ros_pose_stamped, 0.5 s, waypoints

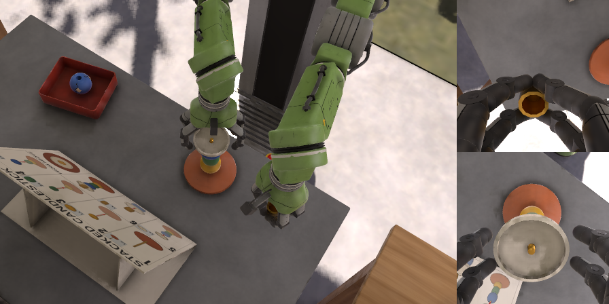R 529 72 167, 0 0 -100, -51 86 0, 81, tips 18 -49 147, 18 49 147, -18 49 146, -18 -49 146. L 625 265 215, 0 0 -100, -41 -91 0, 0, tips 20 6 146, 18 -8 146, -18 -7 146, -18 9 146. Base. Camera 972 307 1073, -42 -18 -89, -49 87 5
right_pose: {position: {x: 0.5292, y: 0.0724, z: 0.1671}, orientation: {x: -0.265, y: 0.964, z: 0.002, w: 0.001}}
right_gripper: {position: 0.0815}
right_thumb: {thumb_x: 0.0183, thumb_y: -0.0486, thumb_z: 0.1467}
right_index: {index_x: 0.0184, index_y: 0.0489, index_z: 0.1467}
right_middle: {middle_x: -0.0184, middle_y: 0.0488, middle_z: 0.1464}
right_ring: {ring_x: -0.0184, ring_y: -0.0490, ring_z: 0.1464}
left_pose: {position: {x: 0.6247, y: 0.2654, z: 0.2151}, orientation: {x: -0.978, y: 0.209, z: -0.001, w: 0.002}}
left_gripper: {position: 0.0000}
left_thumb: {thumb_x: 0.0196, thumb_y: 0.0062, thumb_z: 0.1456}
left_index: {index_x: 0.0184, index_y: -0.0076, index_z: 0.1457}
left_middle: {middle_x: -0.0184, middle_y: -0.0072, middle_z: 0.1458}
left_ring: {ring_x: -0.0184, ring_y: 0.0087, ring_z: 0.1456}
base: {forward: 0.0000, left: 0.0000, turn_left: 0.000}

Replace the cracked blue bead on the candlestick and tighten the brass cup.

right_pose: {position: {x: 0.5532, y: 0.0088, z: 0.1979}, orientation: {x: -0.265, y: 0.964, z: 0.000, w: 0.001}}
right_gripper: {position: 0.0820}
right_thumb: {thumb_x: 0.0183, thumb_y: -0.0484, thumb_z: 0.1467}
right_index: {index_x: 0.0184, index_y: 0.0492, index_z: 0.1466}
right_middle: {middle_x: -0.0184, middle_y: 0.0492, middle_z: 0.1464}
right_ring: {ring_x: -0.0184, ring_y: -0.0487, ring_z: 0.1464}
left_pose: {position: {x: 0.5971, y: 0.2095, z: 0.2138}, orientation: {x: -0.978, y: 0.207, z: 0.001, w: -0.002}}
left_thumb: {thumb_x: 0.0188, thumb_y: -0.0010, thumb_z: 0.1426}
left_index: {index_x: 0.0184, index_y: 0.0035, index_z: 0.1407}
left_middle: {middle_x: -0.0184, middle_y: 0.0037, middle_z: 0.1408}
left_ring: {ring_x: -0.0184, ring_y: -0.0022, ring_z: 0.1408}
base: {forward: -0.0001, left: -0.0001, turn_left: 0.000}
